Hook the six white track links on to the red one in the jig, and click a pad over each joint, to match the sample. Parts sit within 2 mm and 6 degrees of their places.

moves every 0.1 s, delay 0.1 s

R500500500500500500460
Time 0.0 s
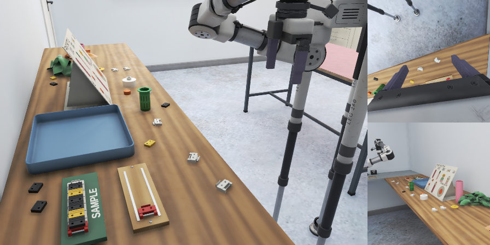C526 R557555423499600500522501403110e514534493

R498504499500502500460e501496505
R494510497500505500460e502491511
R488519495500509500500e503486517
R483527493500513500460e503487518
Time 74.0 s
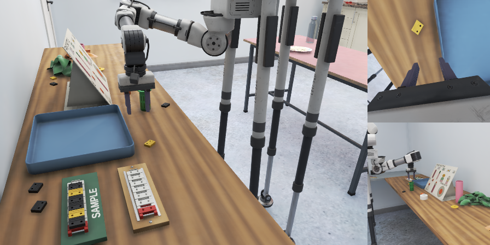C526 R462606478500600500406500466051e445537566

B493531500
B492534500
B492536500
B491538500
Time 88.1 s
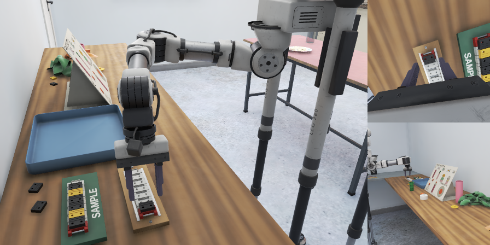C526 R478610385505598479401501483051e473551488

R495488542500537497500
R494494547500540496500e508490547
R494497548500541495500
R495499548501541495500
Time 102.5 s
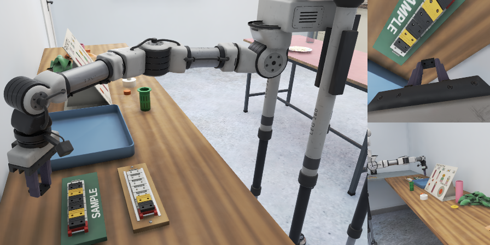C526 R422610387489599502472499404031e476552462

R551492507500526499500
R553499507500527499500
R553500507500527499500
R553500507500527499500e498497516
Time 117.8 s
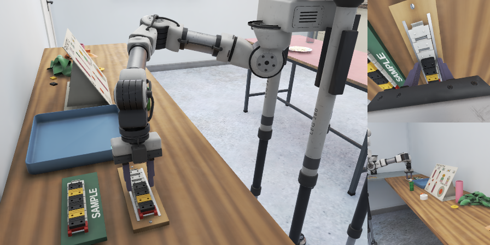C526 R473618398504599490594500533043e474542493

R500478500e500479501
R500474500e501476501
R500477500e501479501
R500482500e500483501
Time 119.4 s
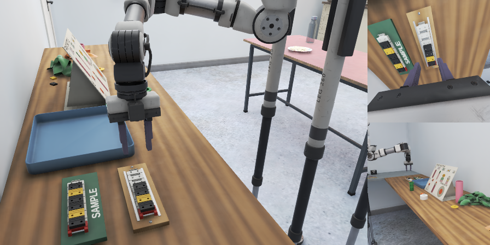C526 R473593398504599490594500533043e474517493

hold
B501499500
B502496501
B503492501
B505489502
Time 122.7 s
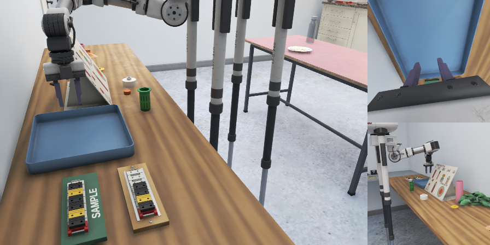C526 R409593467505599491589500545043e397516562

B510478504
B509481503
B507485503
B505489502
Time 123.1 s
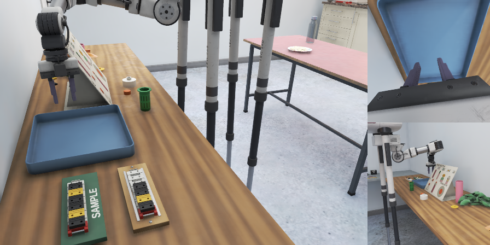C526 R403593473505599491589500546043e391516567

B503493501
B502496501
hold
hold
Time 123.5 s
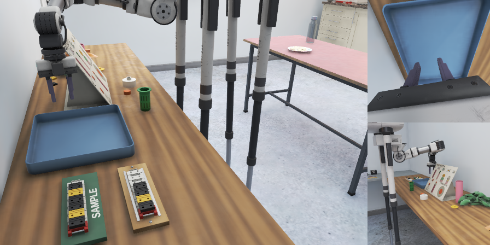C526 R402593474505599491588500547043e389516568

hold
hold
hold
R494502504
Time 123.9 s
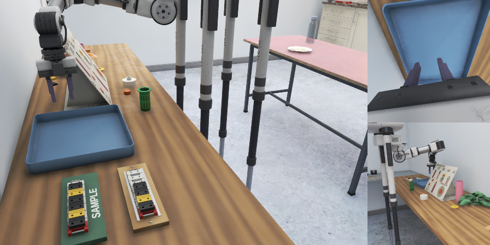C526 R402593474505599491588500547043e389516568

R486505509
R478508517500499500500
R472510523501498500500
R466510531502497501500
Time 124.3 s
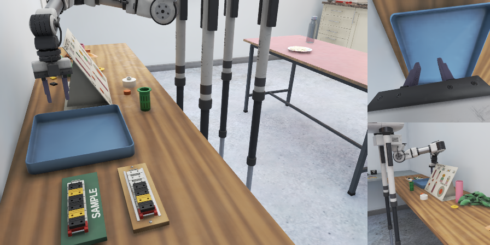C526 R393596481505600492588500548043e389518574

R464510538502496501500
R466509544502496501500
R469507546502496501500
R472505548503495501500
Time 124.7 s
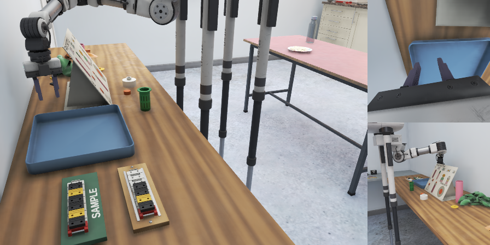C526 R378599499504600494585499553043e390519589

R474504550503495501500
R477503551503495500500
R479501551503495500500
R480500552503494501500e513498535
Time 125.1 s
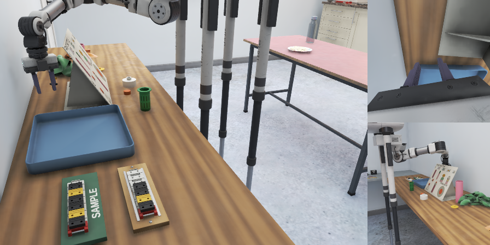C526 R368601520504600499580497560043e393518604

R481500553503494501500e514500534
R482501553503494501500
R481501553503494501500
R481501553504495500500
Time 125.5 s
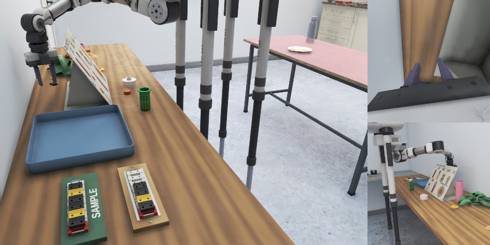C526 R359601543502600503574496567043e400518618

R481501553504495500500
R481502553503495500500
R481502553503495500500
R481503552503495500500
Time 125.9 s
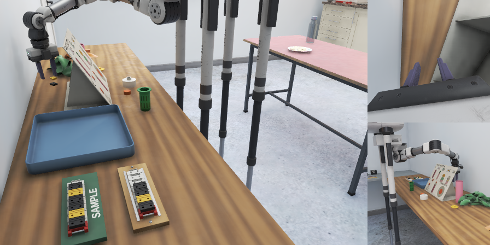C526 R351602566502600508569493572043e406517627

R480503552503495501500
R479504552503496501500
R479504552503496500500
R480505551502496500500
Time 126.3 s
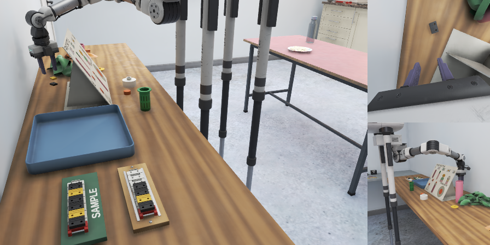C526 R341603591501599512563490577043e410518633

R480506551502497500500
R480507551
R480508551
R481511548
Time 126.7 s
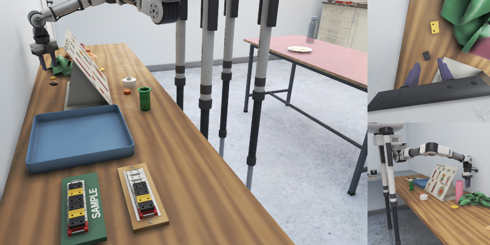C526 R333606611501599513562489578043e412523636

R483512543
R487513533
R491511524
R495509515
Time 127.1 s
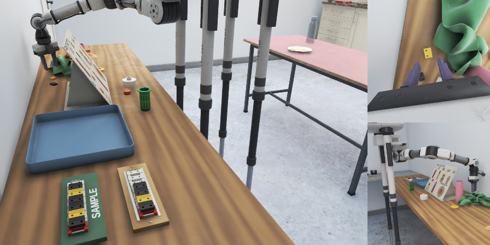C526 R327611626501599513562489578043e411529636

R497507508
R499505503
R500503501
hold
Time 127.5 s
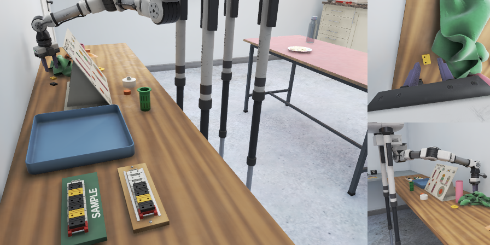C526 R326613628501599513562489578043e411530636

hold
R499500500
hold
hold
R500507497500503500500
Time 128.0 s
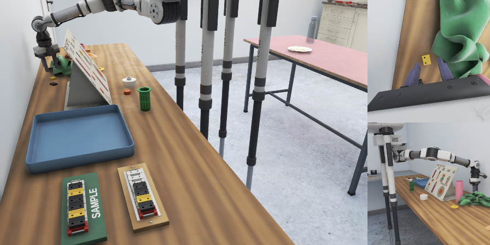C526 R326614628501599513562489578043e411530635

R501513495500506500500
R500517496500506500500
R500517498
R500515499
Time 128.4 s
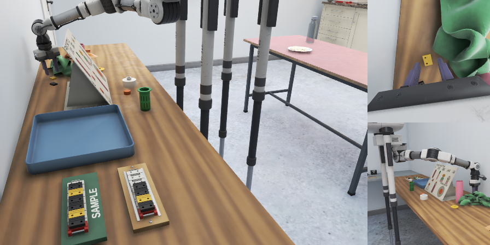C526 R326619627502599513567489573043e409534634

R500512500
R500508500
R500505500
hold
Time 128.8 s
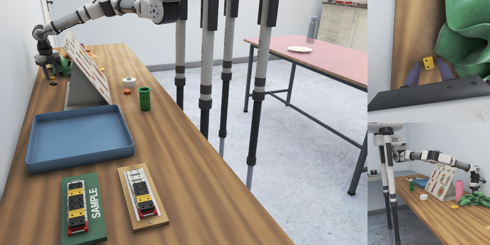C526 R326624626502599513567489573043e409536633

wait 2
R500500500500500500460
R500500500500500500460
R500500500500500500460
R500500500500500500464
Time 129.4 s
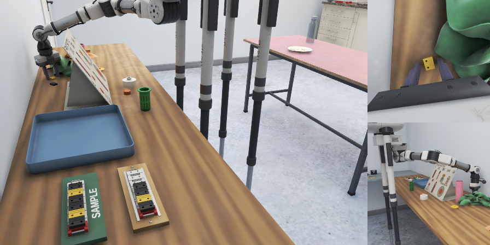C526 R326624626502599513567489573029e409536633

hold
hold
R500496500
R500489500
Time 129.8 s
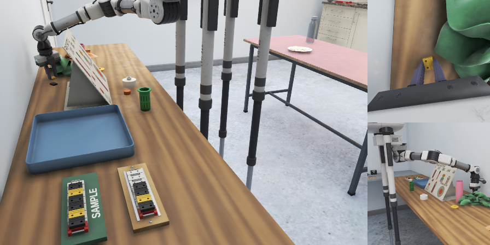C526 R326623626502599513567489573022e409536634

R500481500
R500477500
R500480500
R500490500
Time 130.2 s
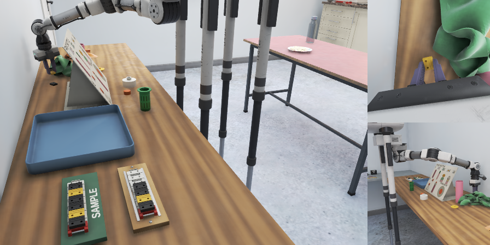C526 R326615626502599513567489573022e410531635

hold
hold
hold
R502494496
R504487491
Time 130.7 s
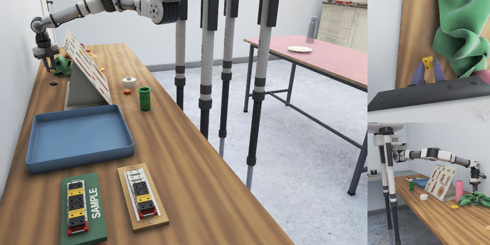C526 R326614626502599513567489573022e410530635

R508481481
R512479471
R516482459e503485501
R519486450e502486499
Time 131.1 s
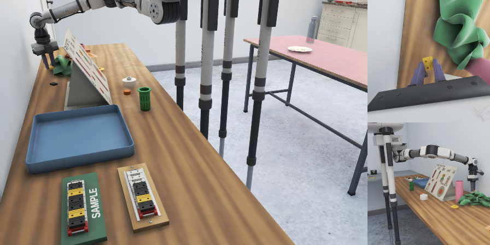C526 R330606617501599514567489573022e412523636

R521491446e499488496
R522493445
R523496444
R522496444
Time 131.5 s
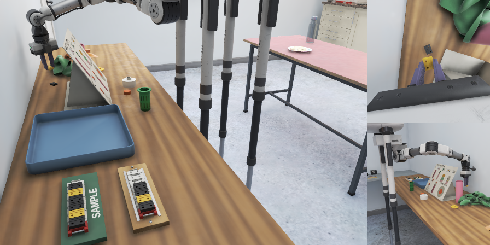C526 R340602593501599514567489573022e410518633

R522497444
R521498444
R521498444
R521498444
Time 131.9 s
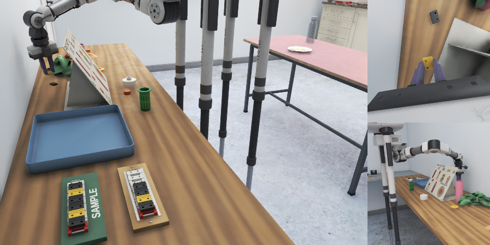C526 R349601569502599514567488573022e405516624

R520499444
R520499444
R520500444
R520500444
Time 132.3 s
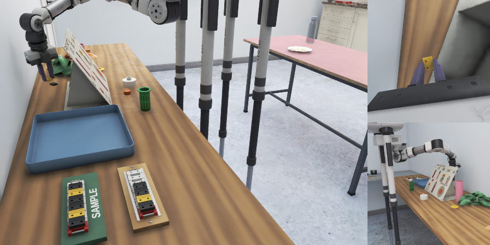C526 R359601545502599514567488573022e397515611

R520500443
R520500444
R520500444499498500500e487508458
R521500445499495500500
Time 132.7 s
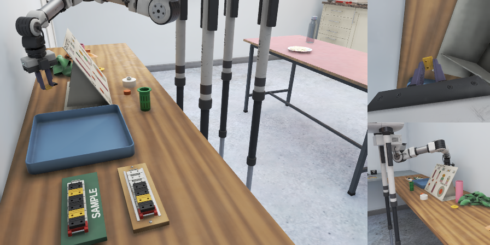C526 R367601521502599514567488573022e391517593

R524500446500493500500
R527500447500491500500
R531500449500489500500
R535500452499488500500
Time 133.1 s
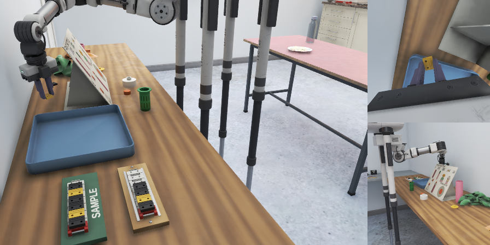C526 R379601498500599514558488581022e388519574

R539501456499487500500
R542501459500486500500
R545501462500485500500
R548501465499485500500
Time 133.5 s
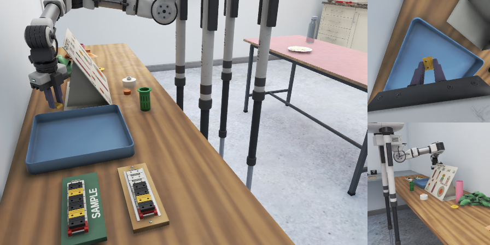C526 R396601479497599514541488591022e390520556

R550501469499484500500
R552501473500484500500
R553501475500484500500
R554501477500485500500
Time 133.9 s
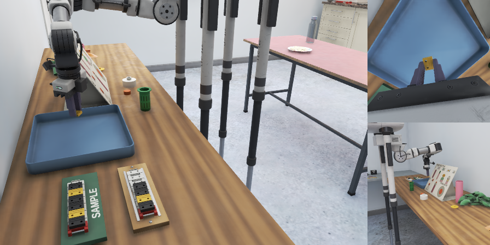C526 R418602466494599513518489598022e395521540

R555501478500485499500
R555502478500485499500
R554502477500485500500
R554502477500486500500
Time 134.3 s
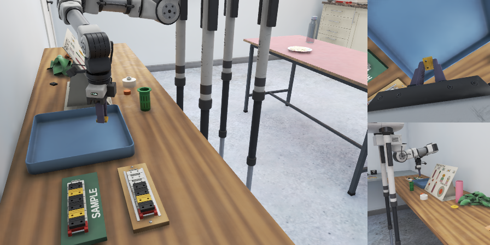C526 R442602457492599511495488599022e404522524

R555504478499487500500
R555508478499488500500
R553514478500489500500
R550519479500491500500
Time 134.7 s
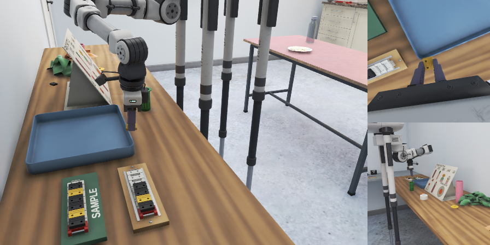C526 R466605447489599509476488596022e418526507

R542527483499493500500
R532532487499496500500
R519530493499498499500
R509526497
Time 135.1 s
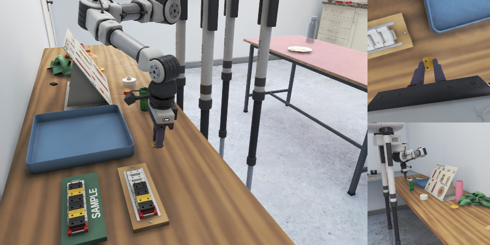C526 R482617441489599508468488594022e429534498

R502518499
R500512500500500500500
R500506500
R500503500
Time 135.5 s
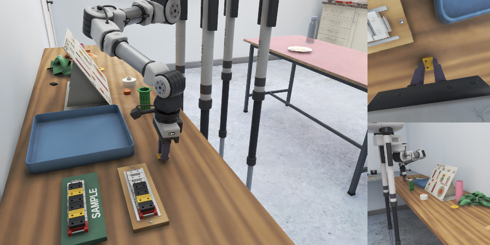C526 R483624440489599508467489594022e430538497

hold
hold
R500501500500500500515
hold
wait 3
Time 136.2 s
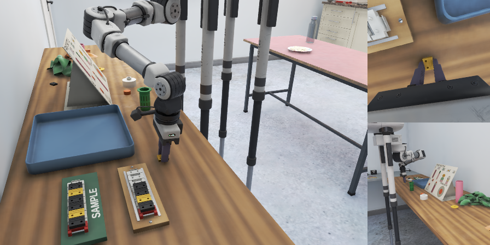C526 R483624440489599508467489594029e430538497

hold
hold
hold
R500495500500500500514
R500490500500498500500
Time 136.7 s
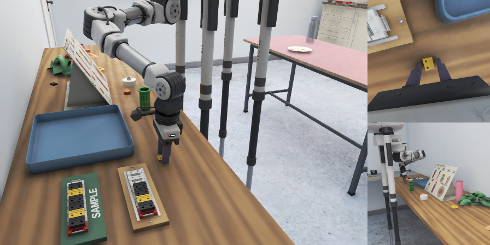C526 R483624440489599508467489594051e430537498

R500489500501490500500
R500491500502480499500
R500494499502469498500
R500496499502462497500
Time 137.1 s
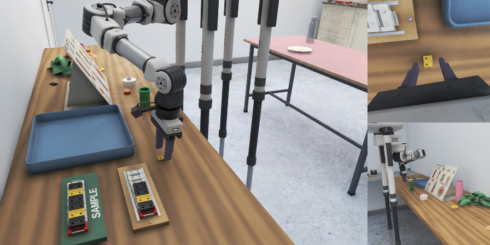C526 R484620440489599507442488581051e430535498

R500498500502458496500
R501500500501455496500
R501501500501454495500
R501501500501455494500
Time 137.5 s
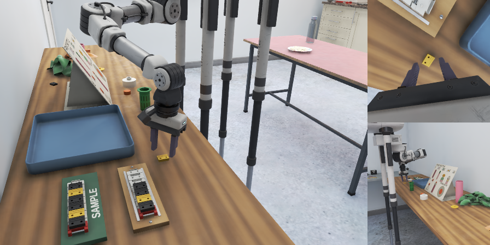C526 R484619440492600502404492528051e427535500

R500503500500459494500
R501505499500465495500
R500507499500474496500
R500508500500482497500
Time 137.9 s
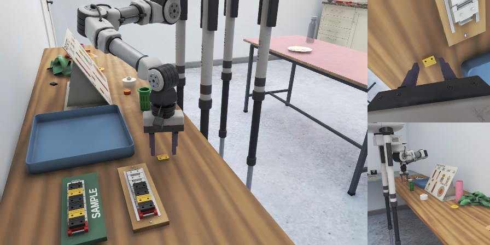C526 R484621440499600500403499476051e424537502

R500508501500491499500
R500507500
R500505499
R500503500
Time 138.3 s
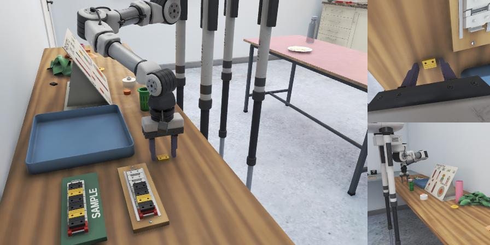C526 R484624440500600500405500468051e424539502

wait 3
R500500500500500500460
R500500500500500500460
R500500500500500500460
hold
hold
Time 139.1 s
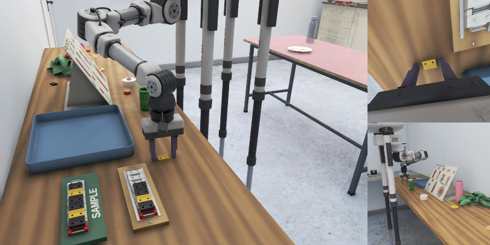C526 R484625440500600500405500469044e424539502

R500500500500500500463
hold
hold
R500496500
R500489499
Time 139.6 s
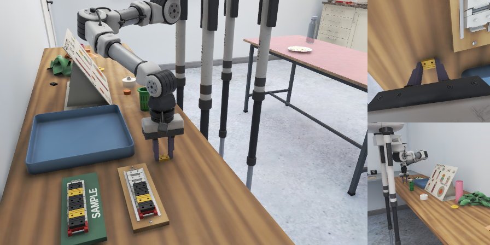C526 R484624440500600500405500469031e424539502

R499479496
R496469491
R492468482500499500500
R488475470
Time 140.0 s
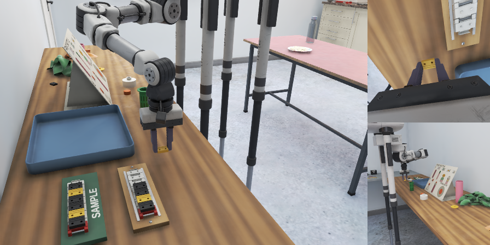C526 R482612436500600500405500468031e424533502

R485485463
R483493459
R482499458
R482501458499499500500
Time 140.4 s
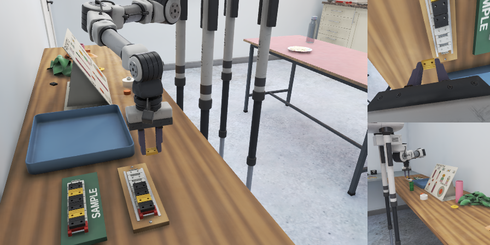C526 R475608419501600501405501468031e432534496

R484504462
R488507471499499501500
R492509482
R496510492
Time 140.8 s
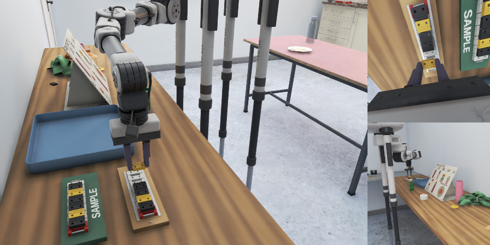C526 R470611406500600500406501466031e443538491

R499508498
R500506500
R500503500
R500502500
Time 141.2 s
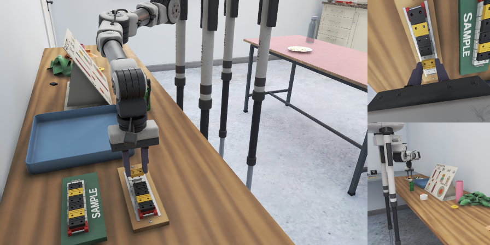C526 R470613405500600500406500466031e444540491

hold
hold
hold
R501504499500501500500
R501507498
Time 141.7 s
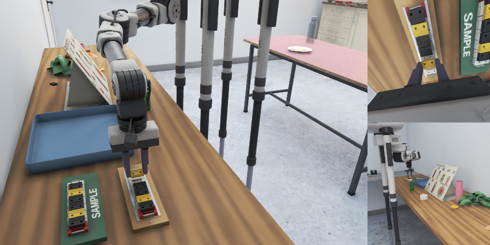C526 R470614405500600500406500467031e444540491

R501509498500501500500
R500508499
R500507500
R500506500
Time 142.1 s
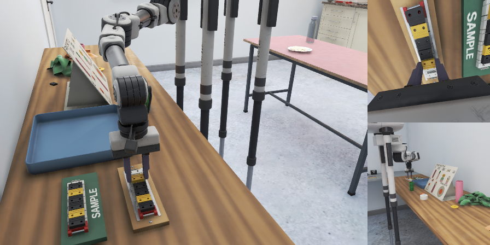C526 R470618405500600500405500468031e446542490

R500507500
R500508500
hold
R500506500
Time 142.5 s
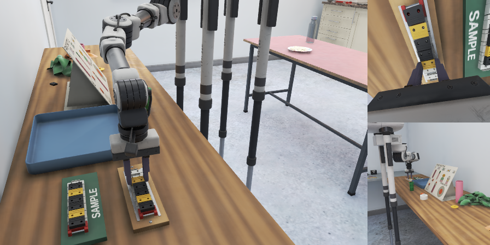C526 R470619405500600500405500468031e446543490

hold
hold
R500503500
R500500500
R500499500
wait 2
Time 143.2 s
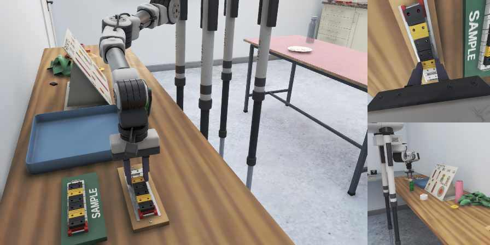C526 R470619405500600500405500468031e446543490

hold
hold
R500500500500500500514
R500500500500500500512
hold
